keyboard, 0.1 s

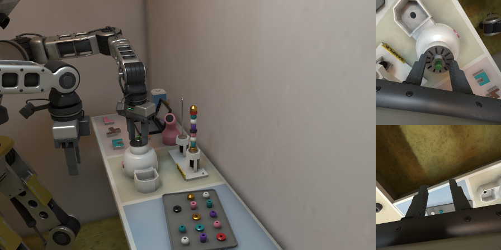R -259 435 705, 0 100 0, -17 0 98, 40. L -153 516 989, 0 100 1, -84 0 55, 42. Camera 1438, 0 43 90, 100 0 0

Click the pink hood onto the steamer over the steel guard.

L> d1 r10 w2 z24
